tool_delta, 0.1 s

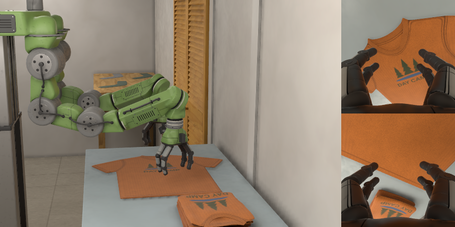R 12 559 1690, -1 100 0, 79 1 61, 85, tips 18 -49 147, 18 52 147, -18 52 147, -18 -52 147. L -52 565 2053, -1 100 0, 94 0 -34, 85, tips 18 50 147, 18 -52 147, -18 -52 147, -18 52 147. Base. Camera 1425, 0 21 98, 100 0 0

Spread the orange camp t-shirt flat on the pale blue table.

R478518504499499517493t500504500i500496500m500496500r500504500 L513525503499500483492t500496500i500505500m500505500r500495500
